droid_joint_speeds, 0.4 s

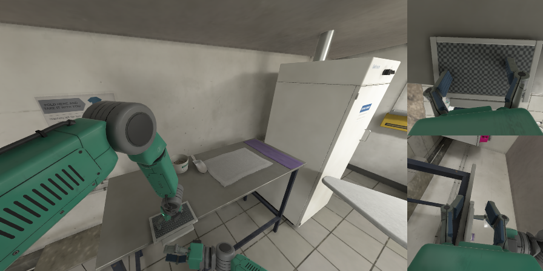R joints 33 3 109 58 -34 -42 -30, 404 185 897, -7 100 0, 0 0 100, 47. L joints 110 -12 5 94 109 18 133, 532 225 907, 22 24 -95, 78 -63 2, 104. Torso joints 484. Base. Head 8 24. Camera 134 11 1522, 91 12 -41, 13 -99 0

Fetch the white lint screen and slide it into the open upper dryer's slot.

[0.00, 0.00, 0.00, -0.01, 0.00, 0.00, 0.00, 0.60, 0.00, 0.01, 0.01, -0.01, 0.01, 0.01, -0.02, 0.17, 0.000, 0.000, 0.000, 0.000, 0.00, 0.00]
